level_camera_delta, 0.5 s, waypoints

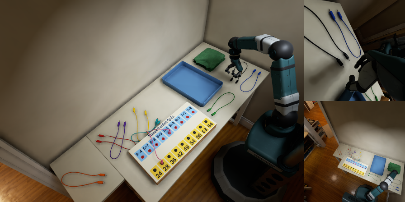R 473 1029 984, -40 91 -5, 74 30 -60, 16, tips 17 25 106, 17 68 107, 6 44 74. Base. Camera 1098, -6 79 61, 100 8 0

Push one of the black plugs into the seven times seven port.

R557528498473534479496t500502500i501499501m500500500
